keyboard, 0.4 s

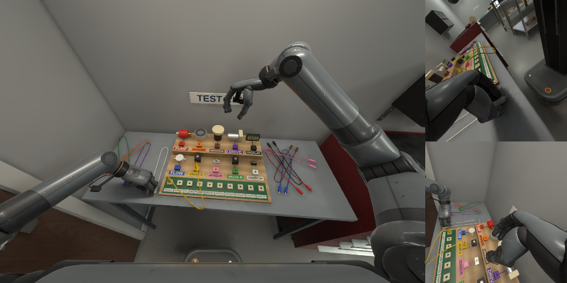R 77 309 413, -24 94 -25, -72 0 70, 36, tips 17 20 124, 26 74 125, 6 73 125, -13 40 67. L -296 622 264, 0 100 -1, -100 0 3, 19, tips 16 -29 123, 25 -64 124, 6 -66 126, -13 -40 67. Base. Head 0 49. Camera 641, 0 75 66, 100 0 0

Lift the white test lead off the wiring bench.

R> x1 L> f2 s9 middle 0 1 -1
